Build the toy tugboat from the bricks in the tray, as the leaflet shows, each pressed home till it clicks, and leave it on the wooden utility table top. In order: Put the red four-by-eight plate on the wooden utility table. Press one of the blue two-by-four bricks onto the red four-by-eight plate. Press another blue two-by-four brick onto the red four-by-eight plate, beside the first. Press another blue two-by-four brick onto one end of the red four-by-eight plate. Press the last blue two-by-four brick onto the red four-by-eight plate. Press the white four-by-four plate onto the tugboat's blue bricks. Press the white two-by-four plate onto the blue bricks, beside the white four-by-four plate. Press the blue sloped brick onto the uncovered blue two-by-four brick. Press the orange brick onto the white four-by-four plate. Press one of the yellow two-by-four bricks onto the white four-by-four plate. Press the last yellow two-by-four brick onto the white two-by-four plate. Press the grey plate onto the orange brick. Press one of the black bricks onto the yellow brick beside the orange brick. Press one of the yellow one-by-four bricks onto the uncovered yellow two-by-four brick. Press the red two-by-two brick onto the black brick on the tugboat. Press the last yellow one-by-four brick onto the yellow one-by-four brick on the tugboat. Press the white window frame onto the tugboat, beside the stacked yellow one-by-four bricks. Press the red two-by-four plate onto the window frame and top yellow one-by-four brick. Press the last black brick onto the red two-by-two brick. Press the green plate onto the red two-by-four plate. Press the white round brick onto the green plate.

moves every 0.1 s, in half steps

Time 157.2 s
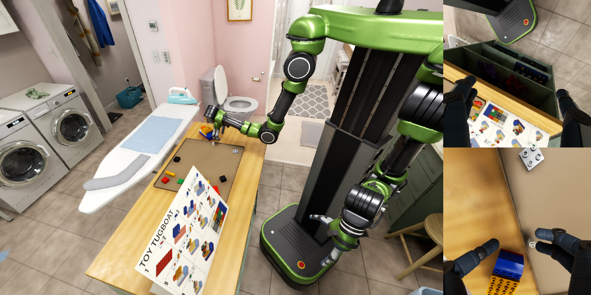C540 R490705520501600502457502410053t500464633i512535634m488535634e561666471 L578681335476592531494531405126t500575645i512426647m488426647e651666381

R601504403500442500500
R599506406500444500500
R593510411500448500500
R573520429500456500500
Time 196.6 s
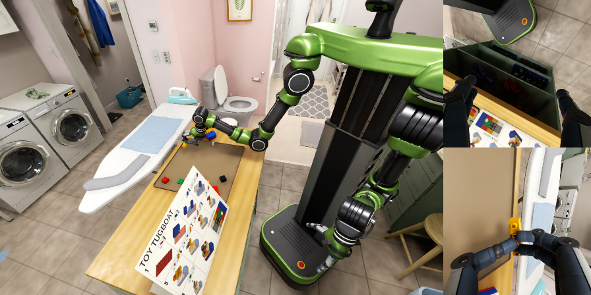C540 R438691495428567517432427497000t500491630i512507631m488508631e544676470 L577695335476592531494531405126t500575645i512426647m488426647e651681381

R543496567583452466500
R540496568577450457500
R537498566567450447500
R535502564559448439500
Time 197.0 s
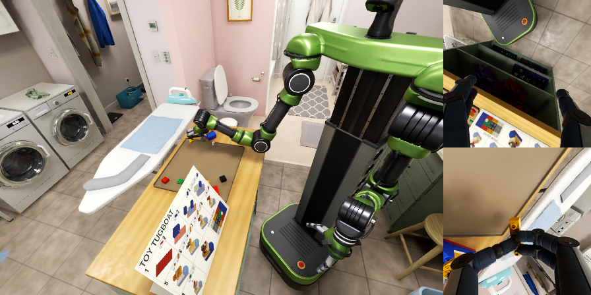C540 R445691506436571528427454450000t500491630i512507631m488508631e546677469 L578695335476592531494531405126t500575645i512426647m488426647e651681381

R531506559545448429500
R530508558535446424500
R526510553519446418500
R524512552508444417500
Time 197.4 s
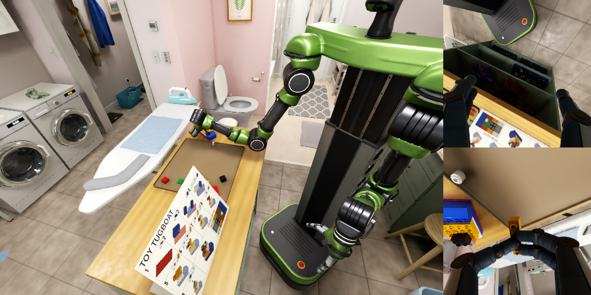C540 R450693516460587529437497423000t500491630i512507631m488508631e541674471 L577695335476592531494531405126t500575645i512426647m488426647e651681381

R524512552498442417500t500512491
R526512553493438424500
R533508560494428437500
R540504565495416455500
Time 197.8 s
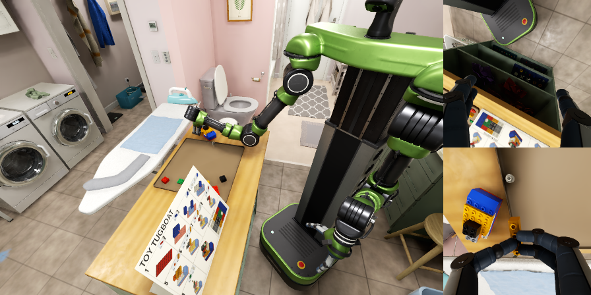C540 R454696524492598519470516406000t500491630i512507631m488508631e533670476 L577695335476592531494531405126t500575645i512426647m488426647e651681381

R545500571500406473500
R550496575502402487500
R550494575505402496500
R547494572504408501500
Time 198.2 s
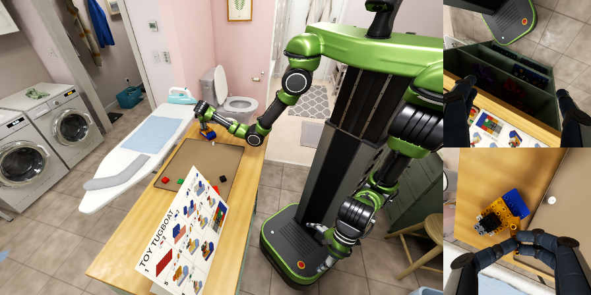C540 R461696536495599516524516404000t500491630i512508631m488508631e543674479 L578695335476592531494531405126t500575645i512426647m488426647e651681381

R539498559505422503500
R529506545503438502500
R517522527503462502500
R508534516502480501500
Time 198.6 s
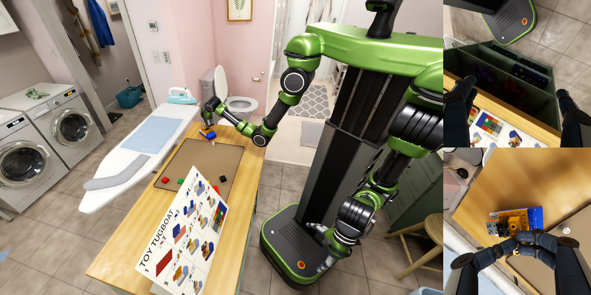C540 R466697545489598514558518420000t500491630i512508631m488508631e551677481 L577695335476592531494531405126t500575645i512426647m488426647e651681381

R503536507
R502524504
R502510501
hold
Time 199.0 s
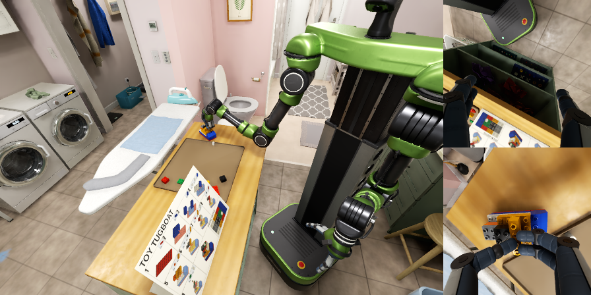C540 R466702546488598514560518422000t500491630i512508631m488508631e553677480 L577695335476592531494531405126t500575645i512426647m488426647e651681381

hold
hold
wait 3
R502500501493502503500
R500502500488504504500
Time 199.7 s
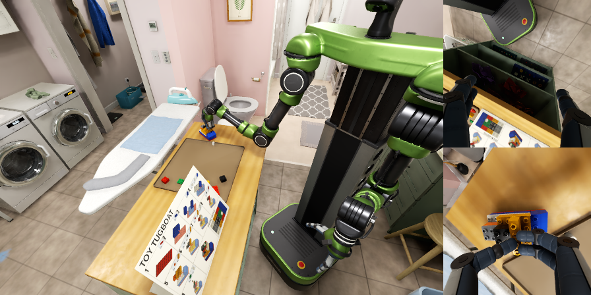C540 R466702545488598514560518422000t500491630i512508631m488508631e553677480 L577695335476592531494531405126t500575645i512426647m488426647e651681381

R500502503486504502500
R502504501490502500500
R502504501489500495500
R502508501484498488500
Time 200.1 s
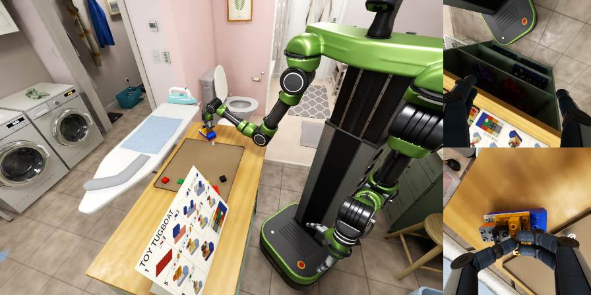C540 R466703546488599507559513420000t500491630i512508631m488508631e551676482 L577695335476592531494531405126t500575645i512426647m488426647e651681381

R500510503480498483500
R502516501480498483500
R503520500484500488500
R504520498490500493500t500511492i500492495
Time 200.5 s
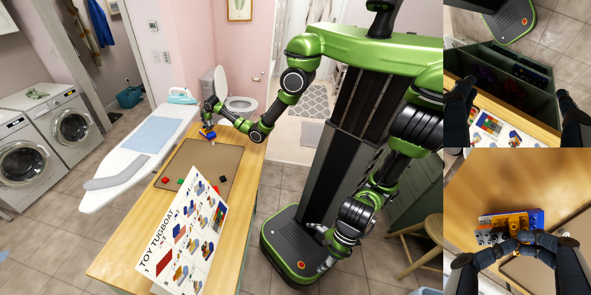C540 R466704546495600497560500420000t500492629i512508631m488508631e546674486 L578695335476592531494531405126t500575645i512426647m488426647e651681381

R504522498
hold
hold
hold
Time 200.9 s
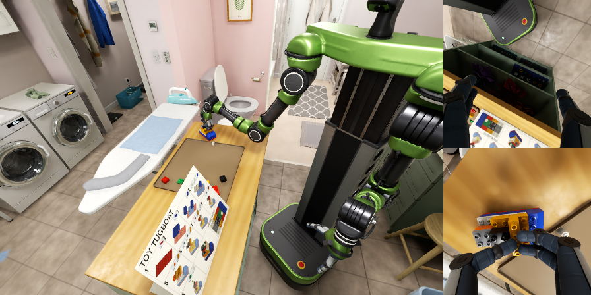C540 R466704546496600496560499420000t500492628i512508630m488508631e546673487 L578696335476592531494531405126t500575645i512426647m488426647e651681381

R504508498505500503500t500505497i500496498m500495497
R505500496513500509500t500500501i500499500m500499500
R505496496516500512500t500498500i500501500m500501500
R504492498516500512500t500497500i500503500m500503500
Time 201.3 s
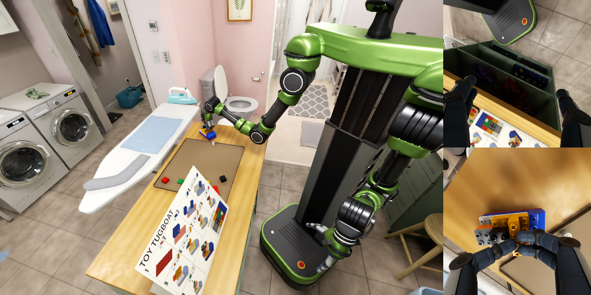C540 R466704546492600502560506420001t500491628i512508630m488508631e548675485 L577695335476592531494531405126t500575645i512426647m488426647e651681381

R504482498511500508500t500496499i500505500m500505500
R502472494t500492500i500509500m500510500
R490474473t500484501i500516501m500516500
R474484450500496500500t500485502i500515501m500515500
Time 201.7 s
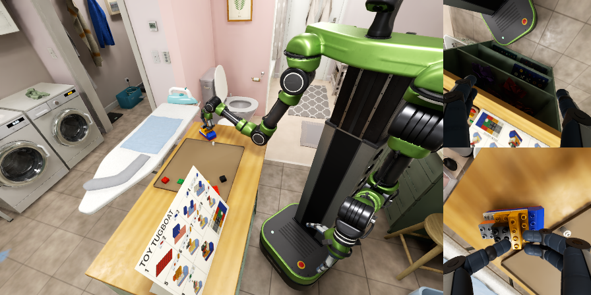C540 R465701544489599505559511420023t500479629i512520631m488520631e550676483 L578695335476592531494531405126t500575645i512426647m488426647e651681381

R456496417500492497500t500489501i500511500
R443502391500490497500
R435504375500488497500
R434506369500488497500
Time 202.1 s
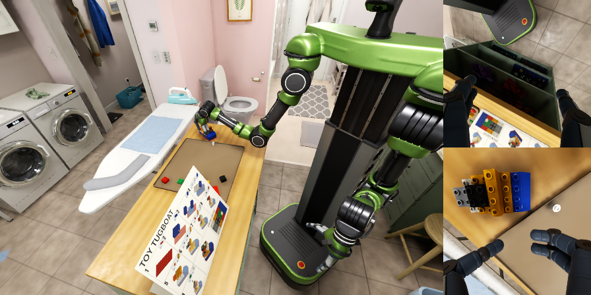C540 R455701527491599505564510424039t500472630i512527630m488527631e547676479 L577695335476592531494531405126t500575645i512426647m488426647e651681381

R434506369498488496500
R434506369497488498500
R432506371497488498500
R431506370498488499500
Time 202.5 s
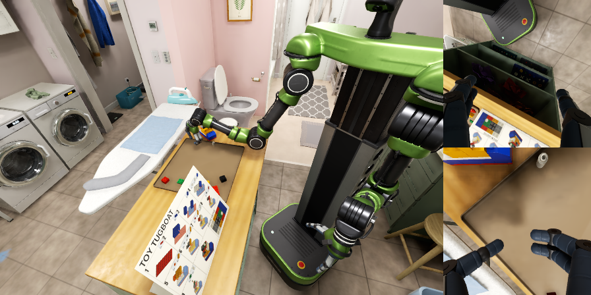C540 R444703506492600503569508428039t500472630i512527630m488527631e542674473 L577695335476592531494531405126t500575645i512426647m488426647e651681381

R432506368500488497500
R432506368500488497500
R432506368500488497500
R432504368500488497500
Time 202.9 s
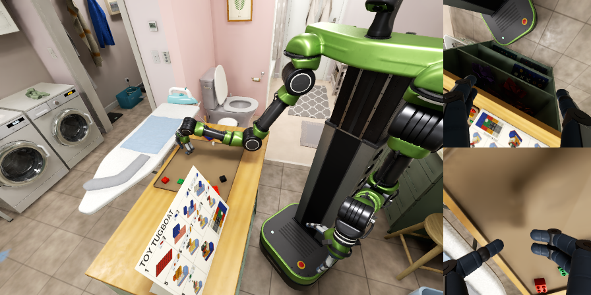C540 R433704485494600503574506433039t500472630i512527630m488527631e534671467 L577695335476592531494531405126t500575645i512426647m488426647e651681381

R432504368498486499500
R432506371497486498500
R432506371497488498500
R432506371500488497500
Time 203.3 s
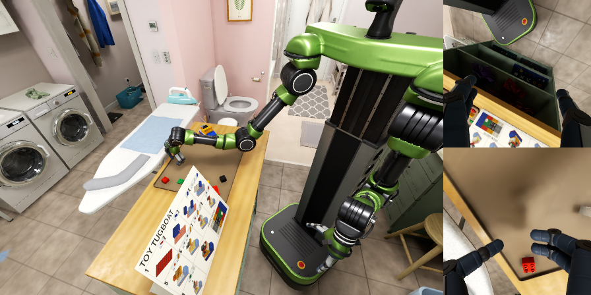C540 R421705463496600502578504438039t500472630i512527630m488527631e524665460 L577695335476592531494531405126t500575645i512426647m488426647e651681381

R436506373500488497500
R440508381500488497500
R451516404498490499500
R465522428
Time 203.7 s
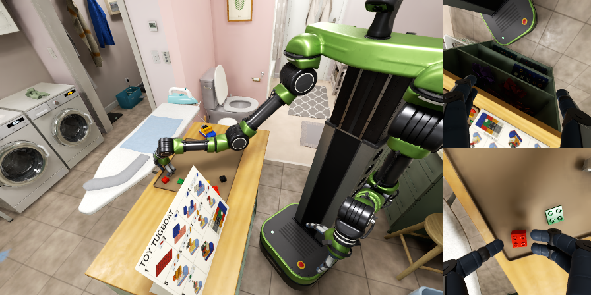C540 R411708445498600502582503443039t500472630i512527630m488527631e513655452 L577695335476592531494531405126t500575645i512426647m488426647e651681382

R481528457500496500500
R492526480
R499520494
R502512501
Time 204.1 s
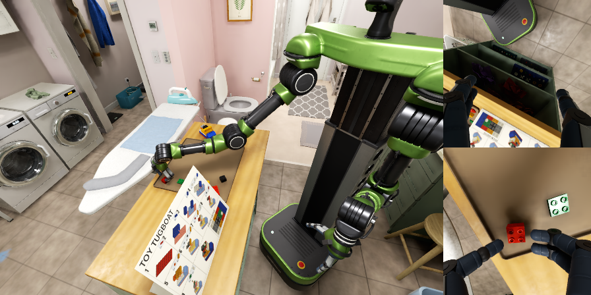C540 R410712441498600502583503444039t500472630i512527630m488527631e510651449 L578695335476592531494531405126t500575645i512426647m488426647e651681382

hold
hold
R503500500
hold
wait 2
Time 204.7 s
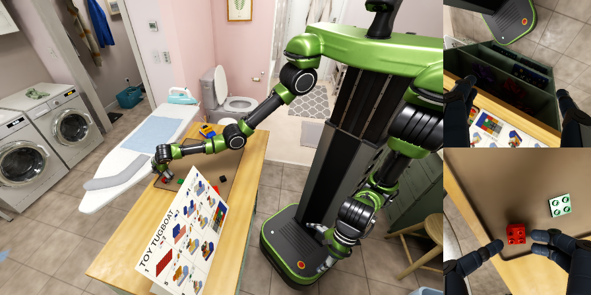C540 R410713441498600502583503444039t500472630i512527630m488527631e510651449 L577695335476592531494531405126t500575645i512426647m488426647e651681382

R503506500t500505500i500495500m500495500
R504512498
R504516498t500505500i500495500m500495500
R504512498t500505500i500495500m500495500
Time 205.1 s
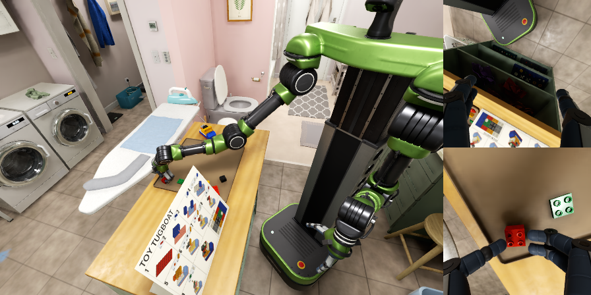C540 R410715441498600502583503444029t500477630i512523630m488523631e510651449 L577695335476592531494531405126t500575645i512426647m488426647e651681382

R503506500t500505500i500495500m500495500
Rt500505500i500495500m500495500
Rt500505500i500495500m500495500
Rt500505500i500495500m500495500
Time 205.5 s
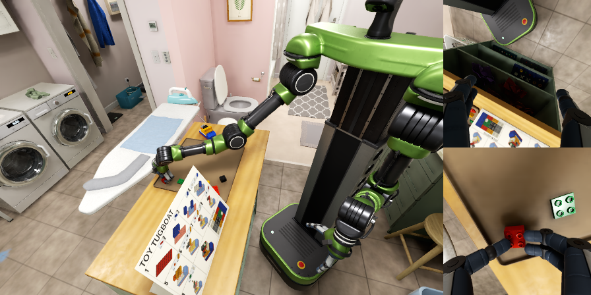C540 R410716441498600502583503444017t500483630i512517630m488517631e510651449 L577695335476592531494531405126t500575645i512426647m488426647e651681382

Rt500505500i500495500m500495500
R503496500t500505500i500495500m500495500
R503484500t500502499i500499500m500498499
R503472500t500506496i500496498m500495497
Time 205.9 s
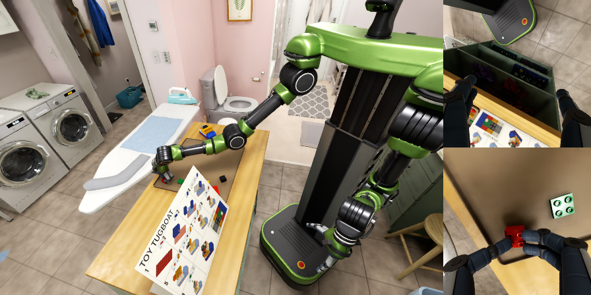C540 R410715441498600502583503444014t500484631i512515631m488515632e510651449 L578695335476592531494531405126t500575645i512426647m488426647e651681382

R502462501t500510493i500493496m500493495
R503462500t500511492i500492495m500491495
R504472501t500512493i500491495
Rt500510494i500492496m500492496
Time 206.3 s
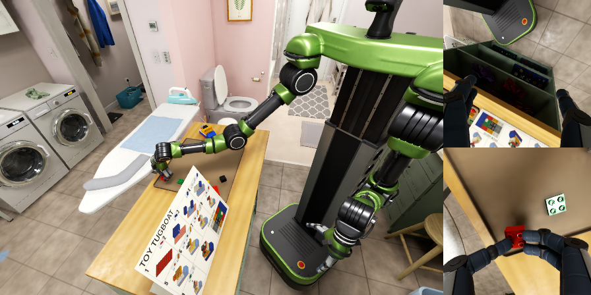C540 R410709441498600502583503444014t500484630i512515631m488516631e510651449 L578695335476592531494531405126t500575645i512426647m488426647e651681382

Rt500509495i500494496m500493496
R502496501
hold
Ri500494497
hold
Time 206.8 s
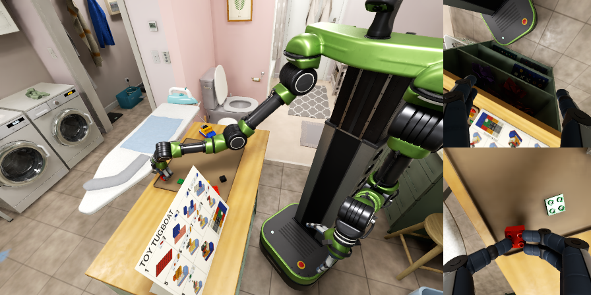C540 R410709441498600502583503444014t500484630i512515631m488516631e510651449 L577695335476592531494531405126t500575645i512426647m488426647e651681382

R503494502
R508474513499502502500
R518454530499506502500
R534448566500508500500
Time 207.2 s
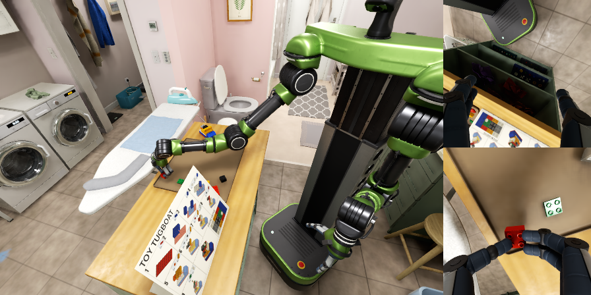C540 R411705444497600501582503443014t500484630i512515631m488516631e511653450 L577695335476592531494531405126t500575645i512426647m488426647e651681382

R551456600500510500500
R563470626500512500500i500493497
R569480638500512500500t500510494m500492496
R569486640498512499500t500511494i500492496m500491496
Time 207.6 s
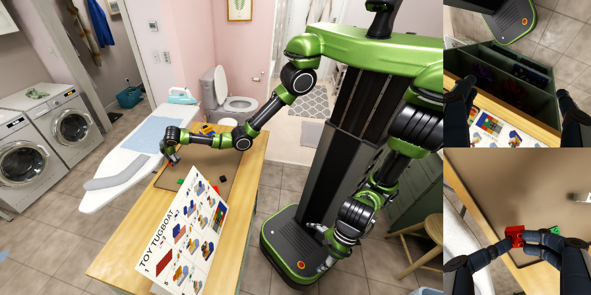C540 R420700463497600501578503438014t500484630i512515631m488516631e519661458 L578695335476592531494531405126t500575645i512426647m488426647e651681382

R569488640501512498500t500512493i500491496
R571488639501512498500
R571488639501512498500t500509495i500493497m500493497
R571488639501512498500
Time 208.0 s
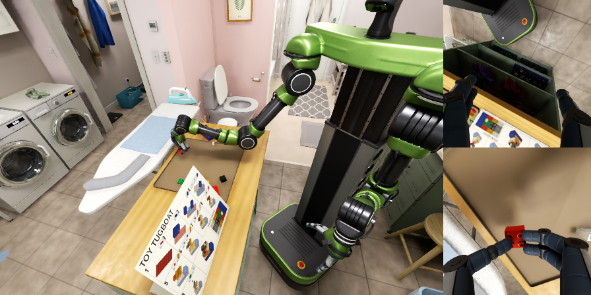C540 R431699486498600501574503433014t500484630i512515631m488516631e527667466 L577695335476592531494531405126t500575645i512426647m488426647e651681381

R571488639500512500500
R569488640500512500500
R571488639500512500500
R568488639500512500500
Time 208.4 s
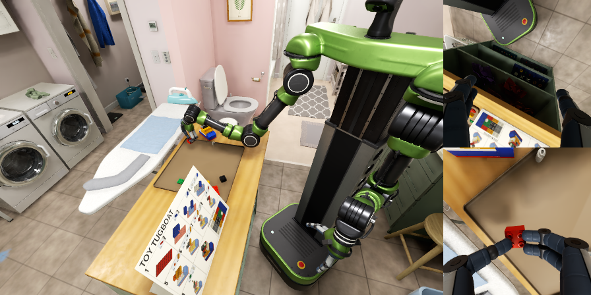C540 R442697509498600501569502428014t500484630i512515631m488516631e534670474 L577695335476592531494531405126t500575645i512426647m488426647e651681381

R571488639501512498500
R571488639501512498500
R571488639503512500500
R567488634502512501500
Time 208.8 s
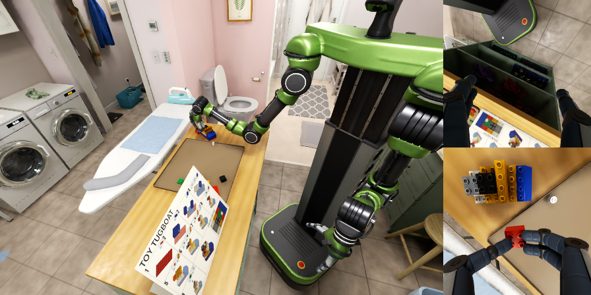C540 R453695531498600502564502423014t500484630i512515631m488516631e538671482 L577695335476592531494531405126t500575645i512426647m488426647e651681381

R564488627502512501500
R554488607500510500500
R544494583500508500500
R527504551
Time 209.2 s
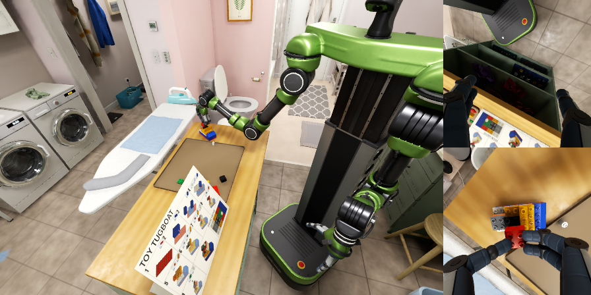C540 R461694548498600501560502420014t500484630i512515631m488516631e540670489 L577695335476592531494531405126t500575645i512426647m488426647e651681381

R515514523
R507516507
R503512500
hold
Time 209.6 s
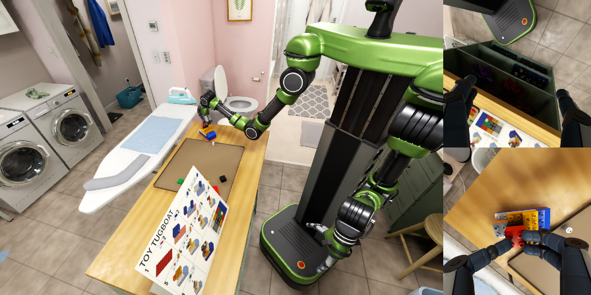C540 R462697550498600502560502420014t500484630i512515631m488516631e541671490 L577695335476592531494531405126t500575645i512426647m488426647e651681381

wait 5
R503498500
hold
hold
R503500500
R503502500
